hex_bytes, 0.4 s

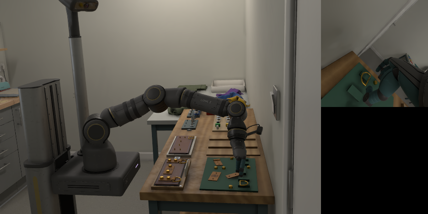R 241 500 1149, 0 100 0, -22 0 -98, 29, tips 13 11 91, 13 68 91, 5 37 62. Base. Camera 546, -1 22 98, 100 6 0

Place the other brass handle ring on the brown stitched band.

81381F838800800800A38800800800800800800800800800800800800
